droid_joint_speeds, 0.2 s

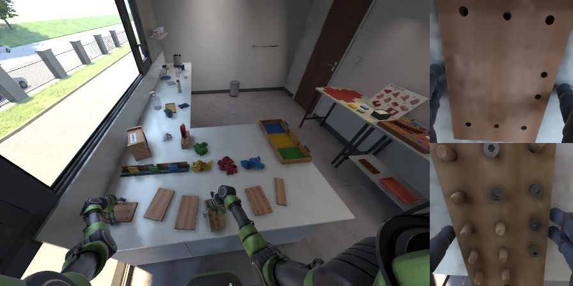R joints -15 6 77 40 -81 89, 466 -40 854, 0 0 -100, 18 -98 0, 106, tips 0 -62 145, 12 61 147, -12 61 147. L joints 42 31 38 40 -47 111, 547 570 840, 0 0 -100, 100 -8 0, 126, tips 0 75 145, 12 -74 147, -12 -74 147. Torso joints 785. Base. Head -6 43. Camera 117 -6 1796, 72 -8 -69, -10 -99 0

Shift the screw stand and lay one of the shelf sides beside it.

[0.00, 0.01, -0.01, 0.00, 0.01, -0.01, 0.16, 0.000, 0.000, 0.000, 0.000, 0.000, 0.000, 0.000, 0.000, 0.000, 0.00, 0.01, -0.04, 0.02, 0.02, -0.03, 0.00, 0.000, 0.000, 0.000, 0.000, 0.000, 0.000, 0.000, 0.000, 0.000, 0.000, 0.000, 0.000, 0.00, 0.00, 0.00]
